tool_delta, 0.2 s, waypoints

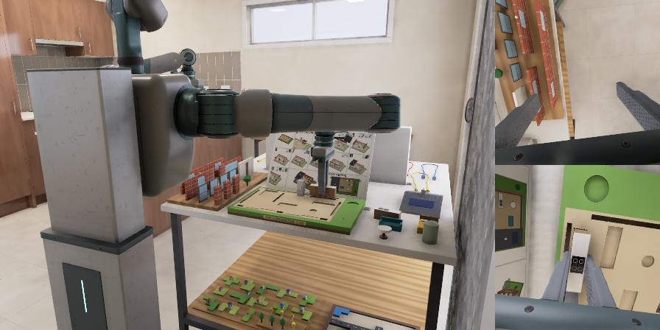R 272 430 1306, 0 100 0, -45 0 -89, 23. L -261 196 1648, 0 100 0, -92 0 39, 128. Base. Camera 478, 0 25 97, 100 2 0

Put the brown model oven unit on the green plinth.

R500500502500500500490 L501500499
